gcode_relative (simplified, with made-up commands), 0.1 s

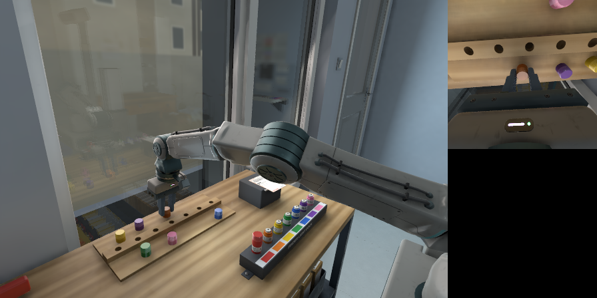R 215 -713 35, 0 -14 -99, 100 0 0, 25. Base. Camera 610 -119 485, -70 -63 -33, -67 74 2

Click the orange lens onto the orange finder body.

G91 G1 X-3.3 Y11.3 Z14.7 A0.0 B0.0 C0.0 S15.4
